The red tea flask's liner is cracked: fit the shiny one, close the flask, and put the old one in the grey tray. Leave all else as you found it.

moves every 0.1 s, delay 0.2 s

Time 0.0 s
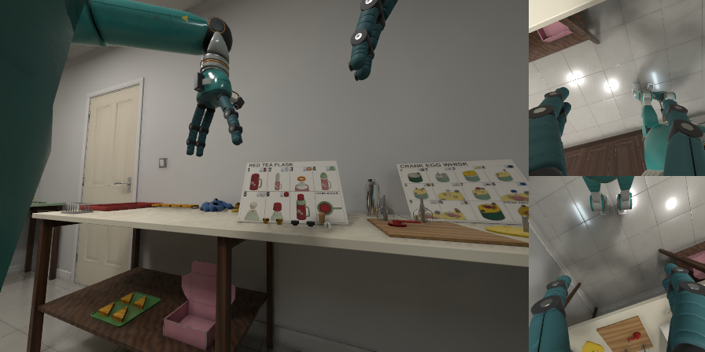C495 R539463284500600499424501565126t500425646i512574647m488574647e590421231 L473474340501600501576500435126t500575645i512426647m488426647e405430309 E541495

hold
R500498500e501502503 L500498500
R500492499e503506508 L500492500e498501506
R499485499e504504511 L499484499e497498510
R499479500501500499500e501497510 L499478500501500499500e497491509
R499472499e498491508 L499473500e498484505
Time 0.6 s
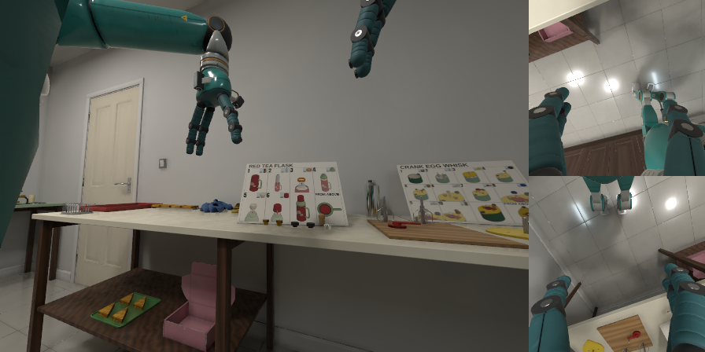C495 R539462283500600499424501565126t500425646i512574647m488574647e591426234 L472474339501600500576500435126t500575645i512426647m488426647e405433311 E541495

R500472498e497489506 L499472499e500480502
R500475499e496486503 L500475499e500476498
R500479500e496485501 L500478499501500500500e499474495
R499478500e496484500 L500478499e498471493
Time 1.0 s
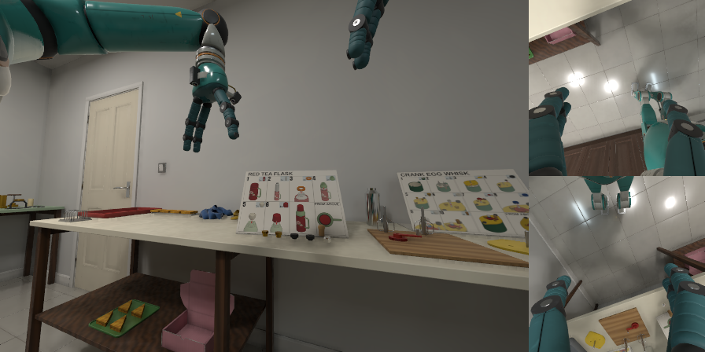C495 R538461282501600500424501565126t500425646i512574647m488574647e589431235 L471472338502600501576500435126t500575645i512426647m488426647e403435311 E541495

R499476499501500499500e495482498 L499476499500500499500e499466490
R499478499e494481496 L499477499e499463487
R500479499e494482495 L500479499e501462486
R500479499e493483495 L500479500e502461484
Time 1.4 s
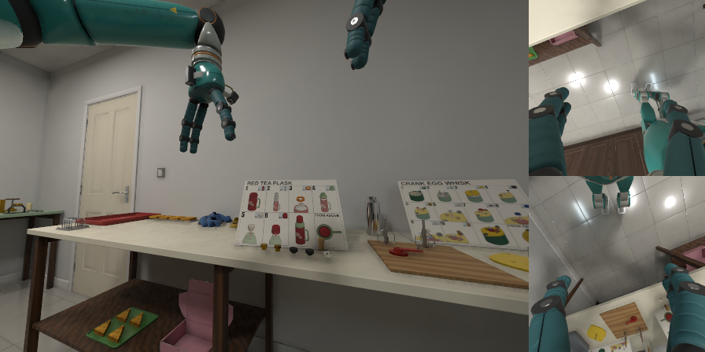C495 R536462280502600501424501565126t500425646i512574647m488574647e586435233 L470474336502600502576500435126t500575645i512426647m488426647e402432306 E541495

R500481500e492485495 L500481500e504461484
R501483501e490488494 L501483500e507461483
R502489502499500501500e490492493 L502489501499500500500e510462484
R503497503498500501500e492498495 L502497503499500501500e512472489
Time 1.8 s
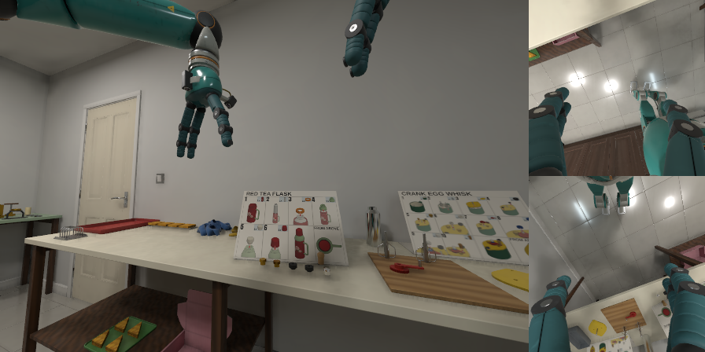C495 R536465279502600501424501565126t500425646i512574647m488574647e583441231 L469477335502600502576500435126t500575645i512426647m488426647e402431300 E541495

R503504503498500501500 L502503503499500501500
R503506503 L501505502
hold
hold
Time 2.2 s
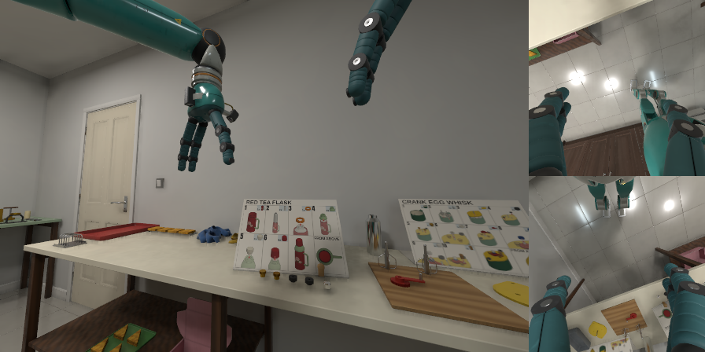C495 R537473280500600498424501565126t500425646i512574647m488574647e579447229 L470484336500600500576500435126t500575645i512426647m488426647e407426295 E541495

hold
E500525
hold
hold
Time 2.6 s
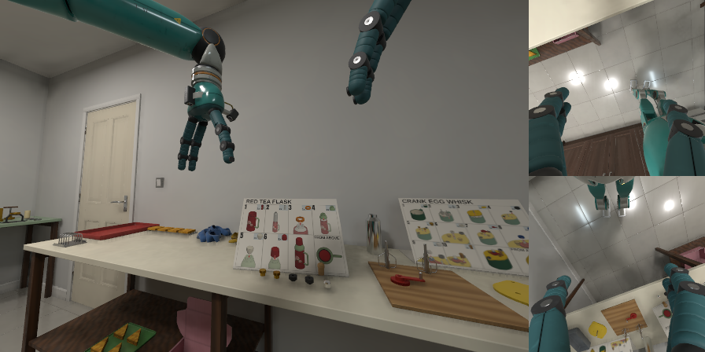C496 R537471280500600499424501565126t500425646i512574647m488574647e580446229 L470483336501600500576500435126t500575645i512426647m488426647e407426295 E541496

hold
hold
L500499500
B501500500
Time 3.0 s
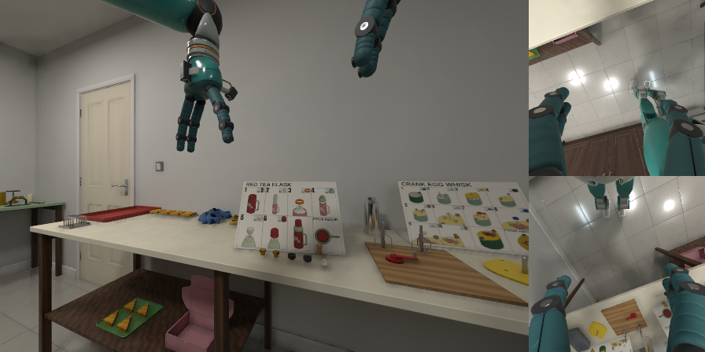C500 R536470280500600499424501565126t500425646i512574647m488574647e580445228 L470481336501600500576500435126t500575645i512426647m488426647e407424294 E541500

B505501500
B512501500
B520502501
B528503501
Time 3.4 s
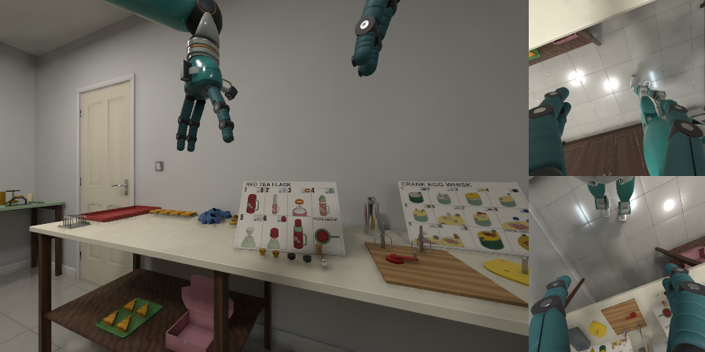C500 R536470280501600499424501565126t500425646i512574647m488574647e580445229 L470481336501600501576500435126t500575645i512426647m488426647e407424295 E541500

B535504501
B540504501
B546505502
B551506502
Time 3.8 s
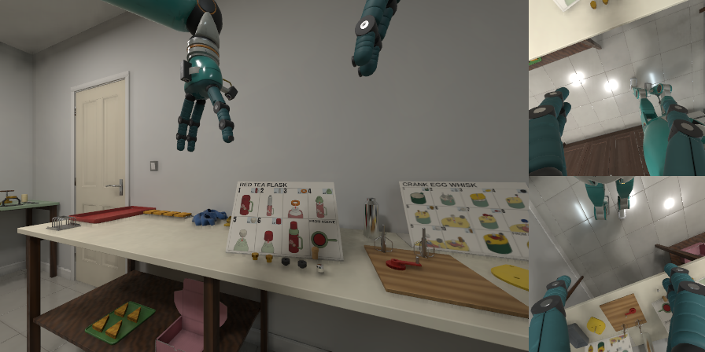C500 R536470280501600499424501565126t500425646i512574647m488574647e578445227 L470481336501600501576500435126t500575645i512426647m488426647e406424293 E541500

B557506502
B562507502
B565507502
B567507502
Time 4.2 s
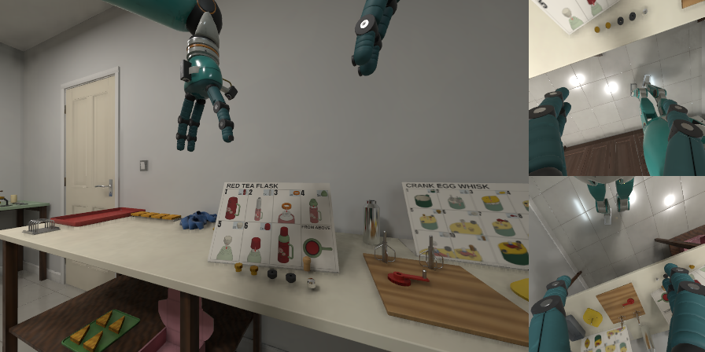C500 R536470280501600499424501565126t500425646i512574647m488574647e580445229 L470481336501600501576500435126t500575645i512426647m488426647e407424294 E541500

B569507502
B571508502
B571508502
B572508502
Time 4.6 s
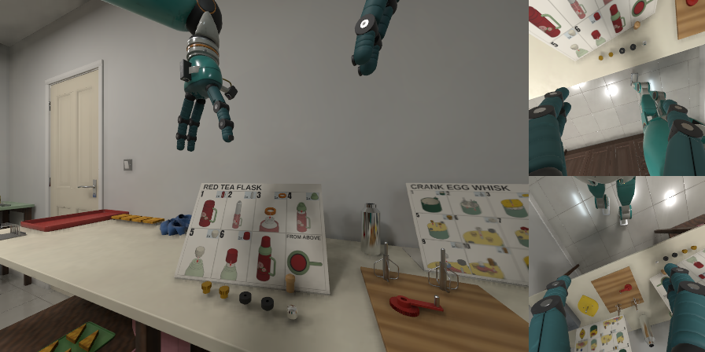C500 R536469280501600499424501565126t500425646i512574647m488574647e577444225 L470481336501600501576500435126t500575645i512426647m488426647e405424291 E541500

B570508503
B569508503
B566507502
B563506502
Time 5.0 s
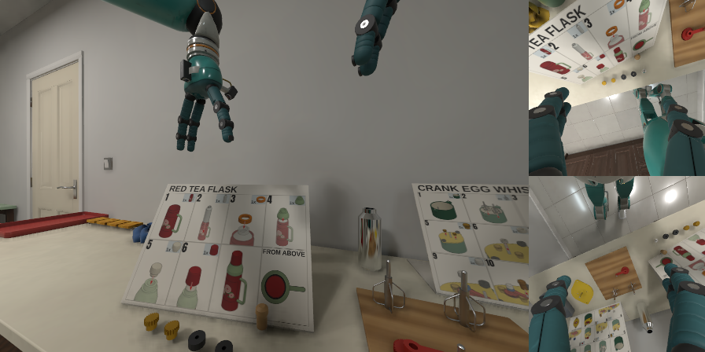C500 R536470280501600499424501565126t500425646i512574647m488574647e579444228 L470481336501600501576500435126t500575645i512426647m488426647e407424294 E541500

B559506502
B555506502
B550506501
B545505501
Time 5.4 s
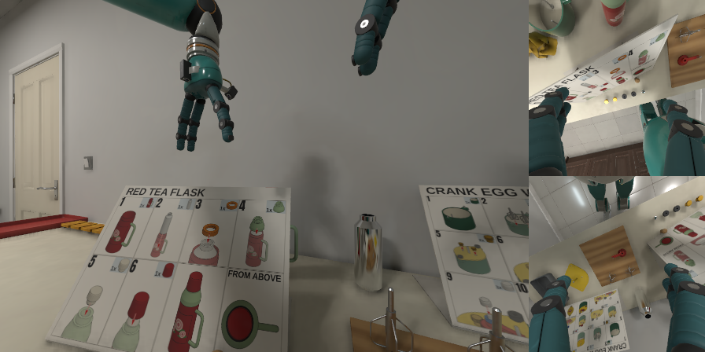C500 R536470280500600499424501565126t500425646i512574647m488574647e577444226 L470481336501600501576500435126t500575645i512426647m488426647e405424292 E541500

B538504501
B531503501
B525503501
B518502501
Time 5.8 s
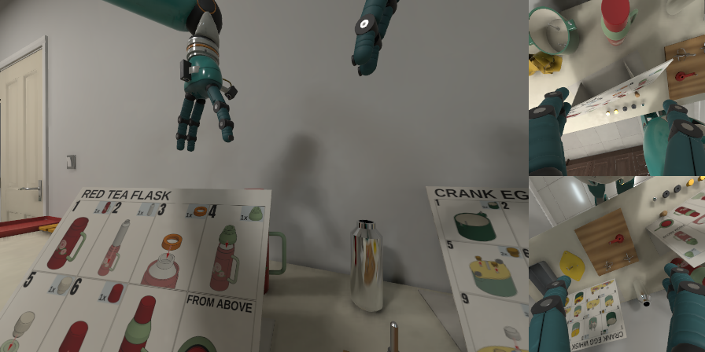C500 R536470280500600499424501565126t500425646i512574647m488574647e578444227 L470481336501600500576500435126t500575645i512426647m488426647e405424292 E541500

B510501500
hold
hold
hold
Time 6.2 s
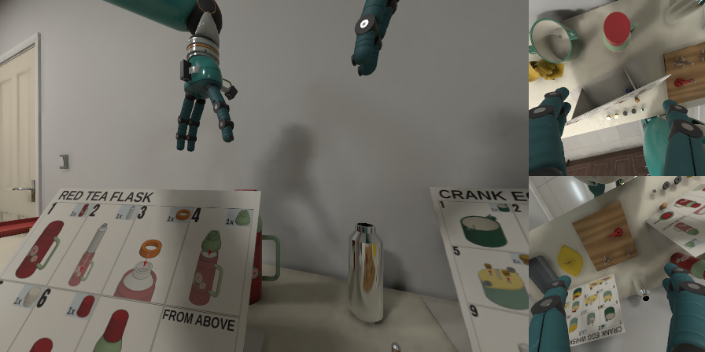C500 R536470280500600499424501565126t500425646i512574647m488574647e579444228 L470481336501600500576500435126t500575645i512426647m488426647e407424294 E541500

hold
hold
hold
hold
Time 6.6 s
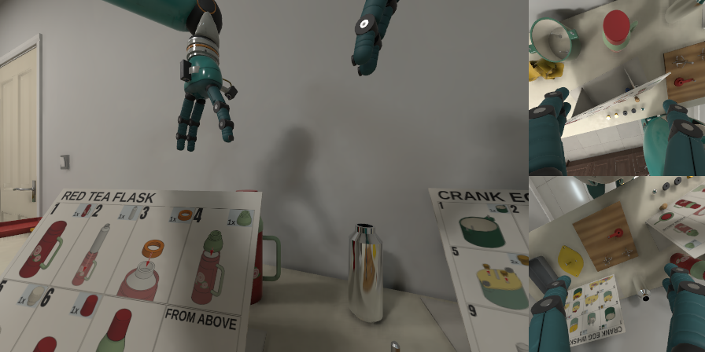C500 R536470280501600499424501565126t500425646i512574647m488574647e579444228 L470481336501600501576500435126t500575645i512426647m488426647e407424294 E541500

hold
hold
hold
hold
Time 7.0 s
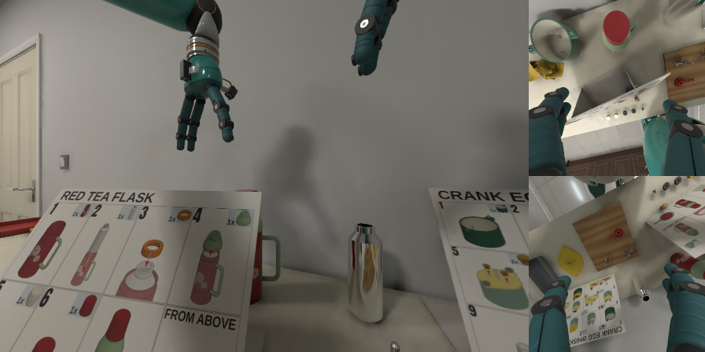C500 R536470280501600499424501565126t500425646i512574647m488574647e579444228 L470481336501600501576500435126t500575645i512426647m488426647e407424294 E541500

L498499501
L495497503500498499500
L491496507501496497500e491503498
L487495510501495496500e487505497
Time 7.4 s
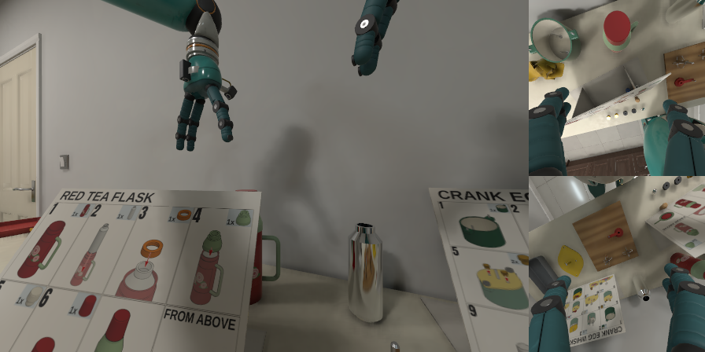C500 R536470280501600499424501565126t500425646i512574647m488574647e579444228 L469481336501600501576500435126t500575645i512426647m488426647e406424294 E541500

L483495511501495496500e484508498
L480495513500494495500e481511499
L479496514500493494500e480513500
L478499515500493494500e480516501
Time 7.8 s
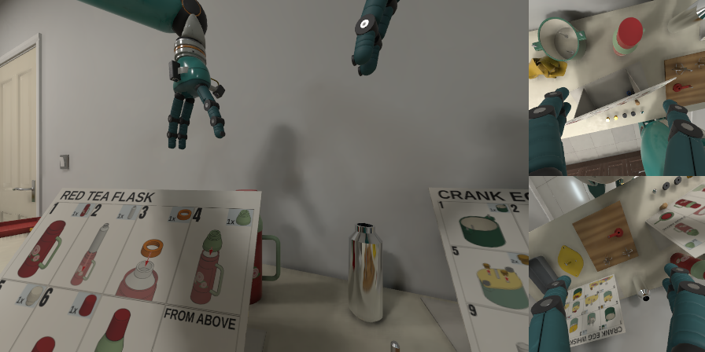C500 R536469280500600499424501565126t500425646i512574647m488574647e580444228 L463479340507600502580496441126t500575645i512426647m488426647e401427294 E541500

L479502515499493494500e481519502
L481505514498493493500e483521505
L484508514497494493500e485522507
L488510512496496494500e488522509
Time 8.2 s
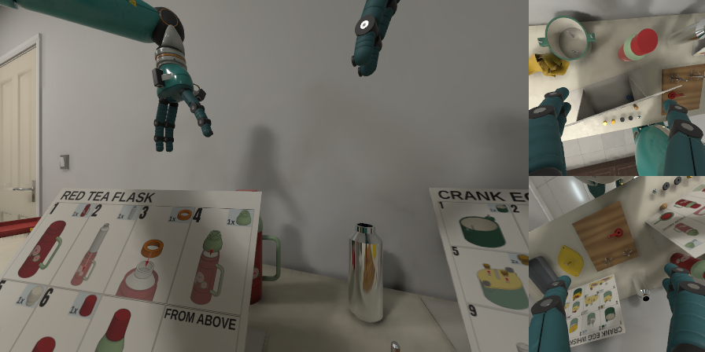C500 R537470280500600499424501565126t500425646i512574647m488574647e580444228 L454478347517599502586487450126t500575645i512426647m488426647e392433294 E541500

L492513511496497495500e492522511
L497514510496498496500e495522512
L501514509496499496500e499520513
L504513507497500497500e501518512
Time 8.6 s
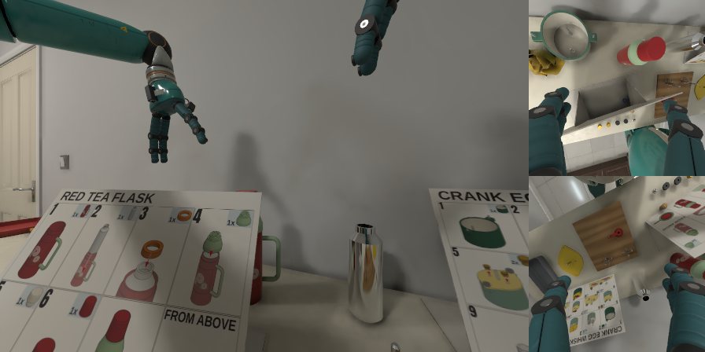C500 R536470280501600499424501565126t500425646i512574647m488574647e579445228 L449484352527596497587475457126t500575645i512426647m488426647e387446299 E541500

L506511506497501498500
L507509505498501499500
L507508504498501499500
L506506502498501499500
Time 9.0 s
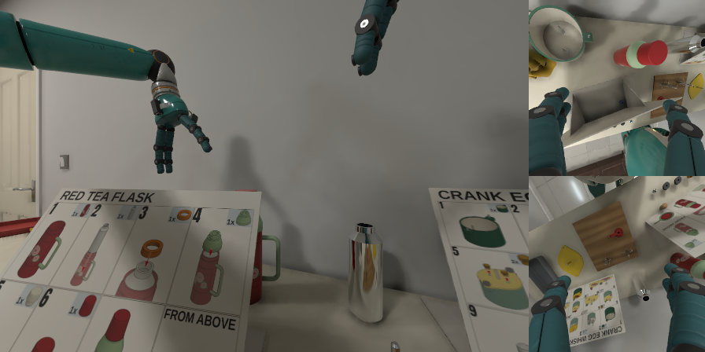C500 R536469280501600499424501565126t500425646i512574647m488574647e579444228 L452489355530595492585470457126t500575645i512426647m488426647e388453304 E541500

L505504501
hold
hold
L500500500
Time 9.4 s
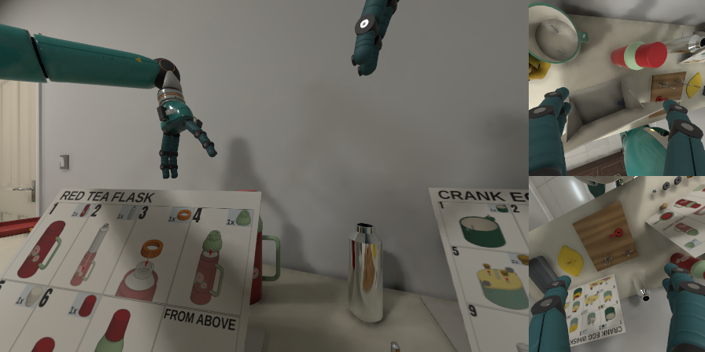C500 R536470280501600499424501565126t500425646i512574647m488574647e579444228 L454491356531595490585468457126t500575645i512426647m488426647e389455307 E541500

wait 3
L501501500
L503502501499501500500e502500502
L505503502
L508503502499502500500
L511507502498502500500
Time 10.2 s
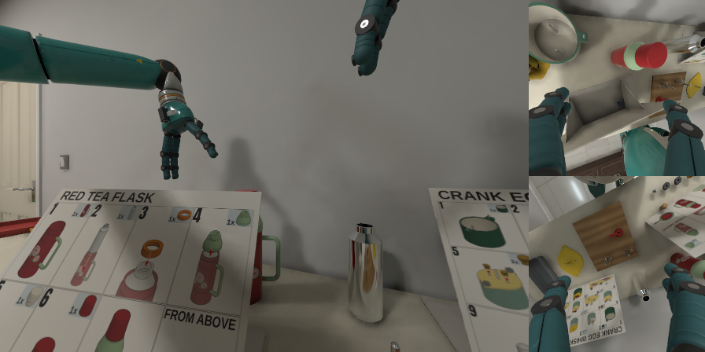C500 R536470280501600499424501565126t500425646i512574647m488574647e579444228 L454492356531595489584468457126t500575645i512426647m488426647e389455307 E541500

L515506503499503500500e511505511
L518506503499504501500e514503512
L520505502499504502500e517503514
L523504502500505503500e520503515
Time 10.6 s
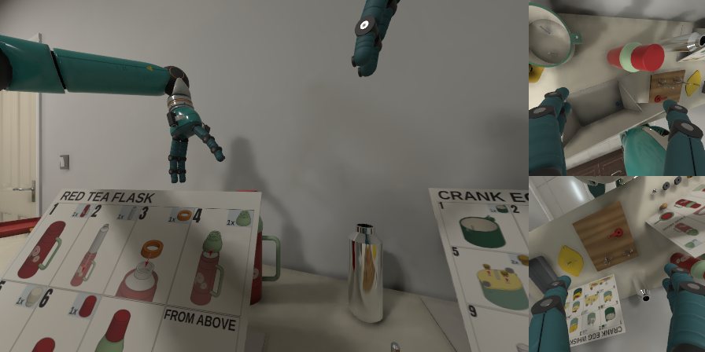C500 R536470280501600499424501565126t500425646i512574647m488574647e580444228 L460494357530594486583467454126t500575645i512426647m488426647e394458313 E541500

L525502501501505504500e523500515
L527499500501506505500e525495513
L526495500503506506500e526490511
L525494500504506506500e527489510
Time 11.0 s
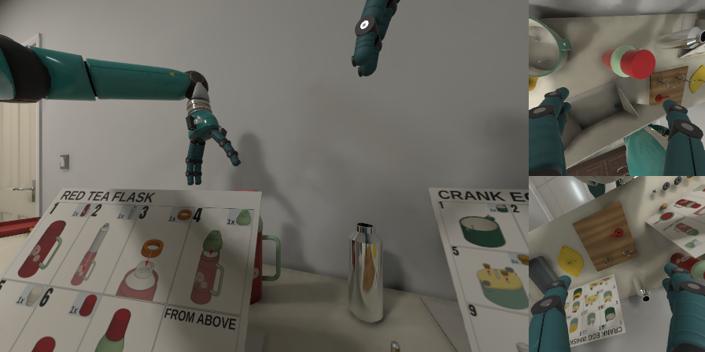C500 R536470280501600499424501565126t500425646i512574647m488574647e579444228 L470496357524596484581471448126t500575645i512426647m488426647e404458319 E541500

L524491500505505507500e526487507
L522488499505504507500e526484505
L519488499506504507500e524483503
L516487499506504506500e521483501
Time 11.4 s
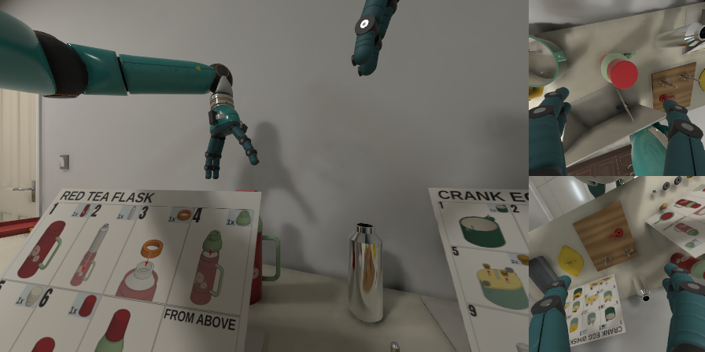C500 R536470280501600499424501565126t500425646i512574647m488574647e579444228 L480492358513598488578482440126t500575645i512426647m488426647e416452322 E541500

L513486500506503505500e517484499
L510487500505502505500e514487498
L507490500504501504500e511489498
L505493500504501503500e507492498
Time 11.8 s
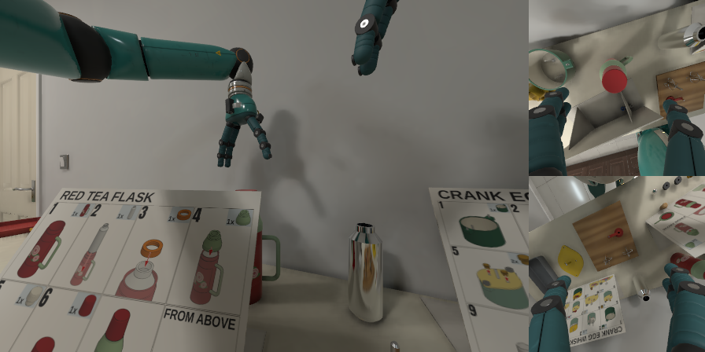C500 R536469280501600499424501565126t500425646i512574647m488574647e579444228 L486487358505600495576493436126t500575645i512426647m488426647e422447322 E541500

L503497500e504496499
L501498500
hold
hold
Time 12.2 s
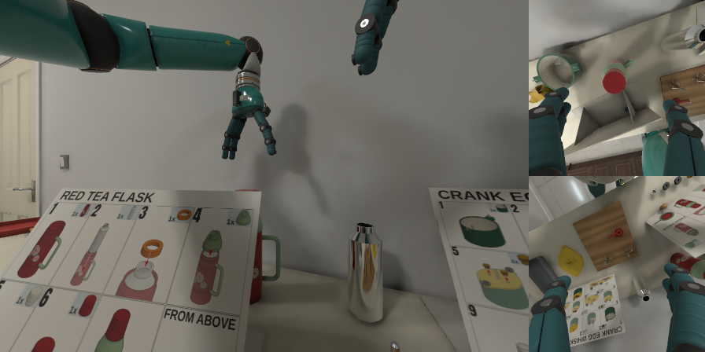C500 R536470280501600499424501565126t500425646i512574647m488574647e579444228 L488484358500600500576500434126t500575645i512426647m488426647e426443321 E541500

hold
R505505497502504502500t500505500i500495500m500495500e511500490 L500508500t500495500i500505500m500505500
R510510494505509505500t500512500i500488500m500488500e521499479 L500519501t500488500i500512500m500512500
R515514493507513507500e528499470 L501534502t500488500i500512500m500512500
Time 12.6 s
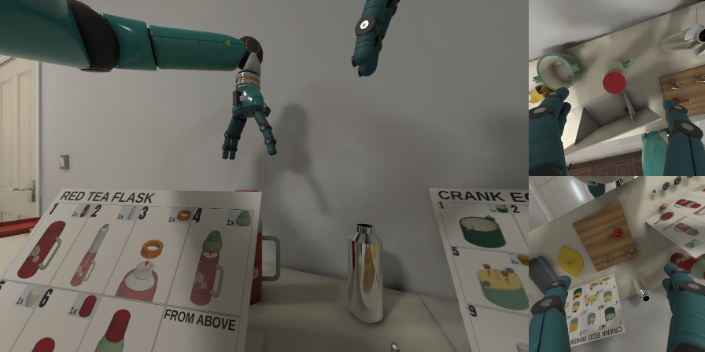C500 R536470280500600499425501566126t500425646i512574647m488574647e581444227 L489484358500600500576500434126t500575645i512426647m488426647e425444322 E541500

R517516492508515508500t500510499i500489499m500489499e529503466 L501545503t500490500i500511500m500511500
R518519491508516509500t500507500i500496500m500496500e530512467 L500555502t500493500i500511500m500511500
R516517491508515509500i500496500m500496500 L500552501500500499500t500494500i500511500m500511500
R516519493507515509500t500501502i500495501m500495501 L500550499t500495500i500511500m500511500
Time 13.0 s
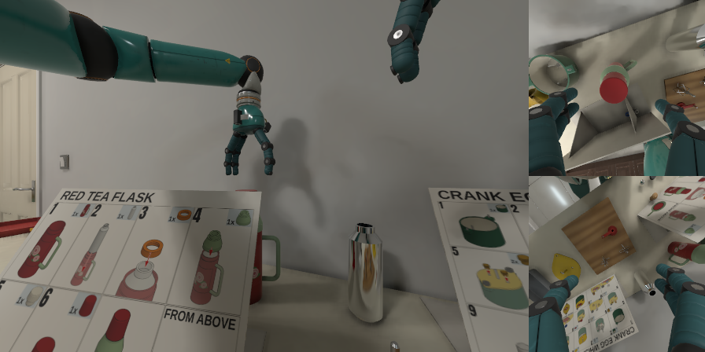C500 R542476277492599509437488577107t500437646i512561647m488561647e590445217 L489498359499600500576500434106t500563646i512439647m488439647e424448323 E541500

R514517495507515509500t500497500i500498500m500498500 L500541500t500494500i500504500m500504500
R511517497507515510500t500499500i500498500m500498500e519523475 L500529500t500493500i500504500m500504500
R509518499507515510500t500512500i500491500m500491500e516525478 L500518500t500492500i500503500m500503500
R506519503507515511500t500503499i500501499m500501499e513522479 L500508500t500501500
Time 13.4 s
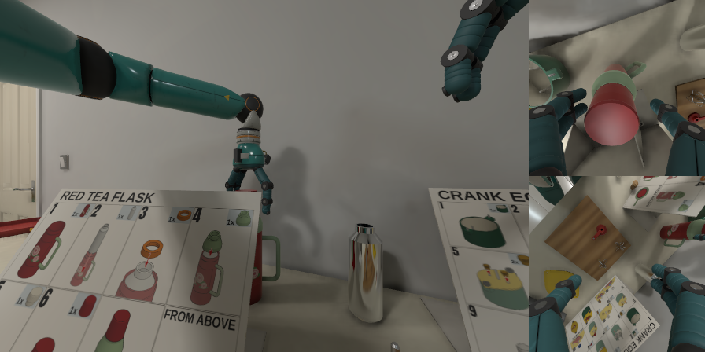C500 R548483274483596523459472587099t500440647i512556647m488556647e601452204 L489519359500600500576500434088t500556646i512451647m488451647e423454325 E541500

R504518505506514512500 Lt500491500i500511499m500511499
R501519508505514512500 Lt500480498i500519498m500520498
R499519511506513512500i500503500m500503500 Lt500475497i500521497m500522497
R497519513506513513500 Lt500502499i500494500m500495500
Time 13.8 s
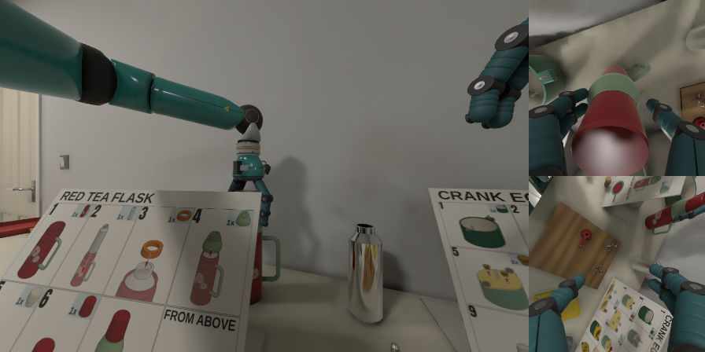C500 R551492276473588538488457590094t500444646i512555646m488555646e607464194 L489524359500600500575500434074t500548646i512456646m488456646e423456325 E541500

R494519515505513514500 Lt500504500i500492501m500493501
R492518517505513514500 Lt500504500i500491501m500493501
R490518519505512514500 Lt500496500i500504500m500504500
R488519521505512514500 Lt500482498i500517499m500517499
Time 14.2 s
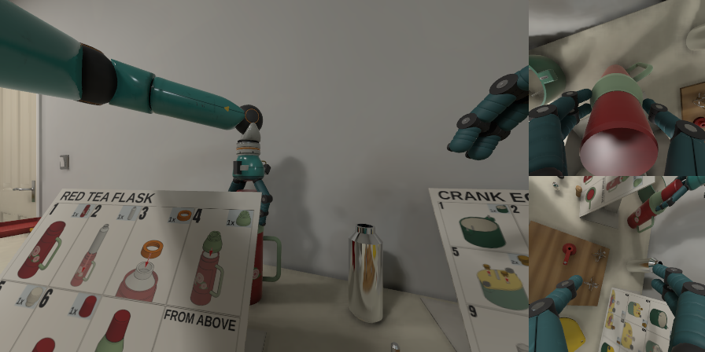C500 R548500282465579551515451586098t500442645i512557647m488557647e609473192 L489524359500600500575500434075t500546646i512454647m488453647e423456325 E541500

R485519523504511515500 Lt500471495i500526497m500525497
R482519528504511515500 Lt500471493i500525496m500525496
R478519533504510516500 Lt500470493i500525496m500525496
R473519537503509517500e487531528 Lt500471493
